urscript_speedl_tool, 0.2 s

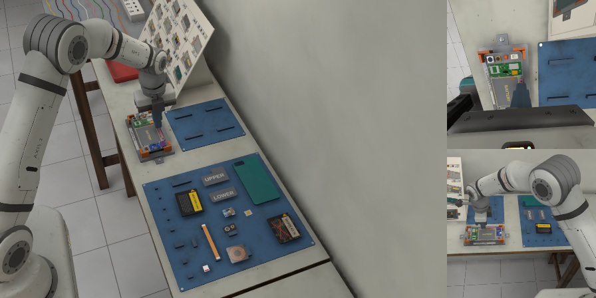R -179 925 1020, 0 100 0, 93 0 37, 0. Camera 965, 1 71 70, 100 -2 0

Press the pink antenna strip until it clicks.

speedl(in_tool([-0.057, 0.002, 0.008, 0.00, 0.00, 0.00]), a=5)
rq_move(255)
